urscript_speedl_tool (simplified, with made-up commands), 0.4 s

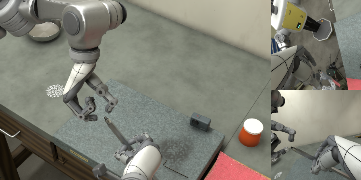R -6 806 579, -39 59 70, 77 -21 61, 0, tips 18 41 123, 19 62 124, 7 49 67, -11 46 60. L -64 736 614, 58 73 -37, 81 -58 13, 14, tips 16 -29 122, 18 -72 124, 7 -47 80, -11 -43 71. Camera 1092, 1 73 69, 100 -2 0

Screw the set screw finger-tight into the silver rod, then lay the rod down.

right: speedl(in_tool([0.001, 0.000, 0.000, 0.00, 0.00, 0.00]), a=5)
right: rq_move(255)
right: set_thumb([0.000, 0.000, 0.000])
right: set_index([0.000, 0.000, 0.000])
right: set_middle([0.000, 0.000, 0.000])
right: set_ring([0.000, 0.000, 0.000])
left: speedl(in_tool([0.002, 0.003, 0.000, 0.00, 0.00, -2.00]), a=5)
left: rq_move(220)
left: set_thumb([0.000, 0.000, 0.000])
left: set_index([0.000, 0.000, 0.000])
left: set_middle([0.000, 0.000, 0.000])
left: set_ring([0.000, 0.000, 0.000])
